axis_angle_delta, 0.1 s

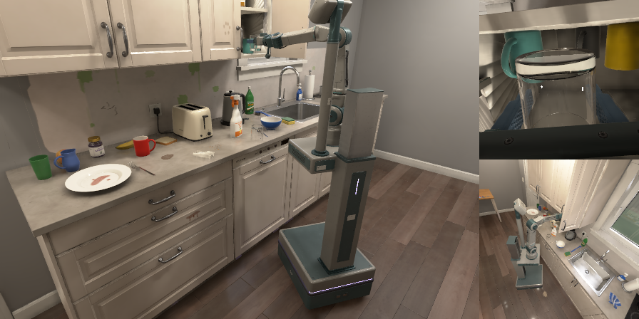R 573 315 1489, 93 37 -1, -37 93 -1, 75. Base. Camera -1238 863 1508, 89 -22 -40, -24 -97 -1

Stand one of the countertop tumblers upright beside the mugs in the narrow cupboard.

position: 3.3 2.3 -0.2; rotation: 0.34 -0.93 -0.15 0.2; gripper: 6.5
base: 0.0 0.0 0.0
